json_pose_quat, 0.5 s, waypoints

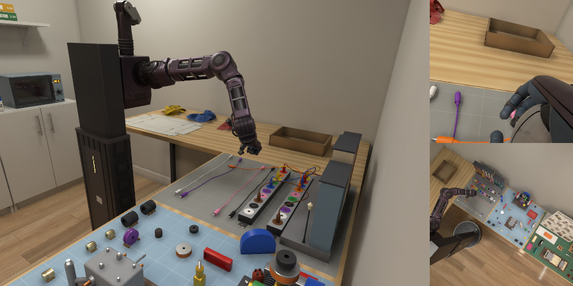R 170 -568 89, 12 42 -90, 96 -27 0, 8, tips 14 25 91, 14 54 92, 5 37 62, -8 34 55, -18 33 50. Base. Camera -678 -1055 490, 75 56 -35, 61 -79 3
{"arm": {"position": [0.170, -0.568, 0.089], "rotation": [0.135, -0.775, -0.590, -0.179], "gripper": 0.008, "thumb": [0.014, 0.025, 0.091], "index": [0.014, 0.054, 0.092], "middle": [0.005, 0.037, 0.062], "ring": [-0.008, 0.034, 0.055], "little": [-0.018, 0.033, 0.050]}, "base": [0.000, 0.000, 0.000]}

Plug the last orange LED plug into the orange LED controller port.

{"arm": {"position": [0.182, -0.538, 0.045], "rotation": [0.186, -0.677, -0.688, -0.184], "thumb": [0.014, 0.025, 0.090], "little": [-0.018, 0.033, 0.049]}}
